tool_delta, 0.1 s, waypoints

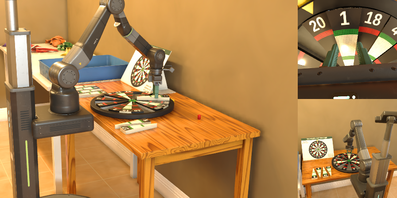R 49 636 2303, 0 100 0, 17 0 -99, 40. Base. Camera 700, 1 28 96, 100 -2 0

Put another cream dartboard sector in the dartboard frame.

R501500507500500499490 B500500500
